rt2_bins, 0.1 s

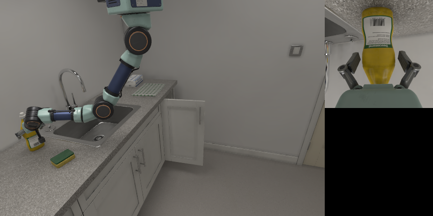R 440 468 1015, 76 14 -63, -18 98 0, 96. Base. Camera -700 521 1531, 66 -61 -44, -70 -71 -7

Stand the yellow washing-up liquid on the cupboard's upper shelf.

0 129 128 127 128 128 128 0 128 128 128
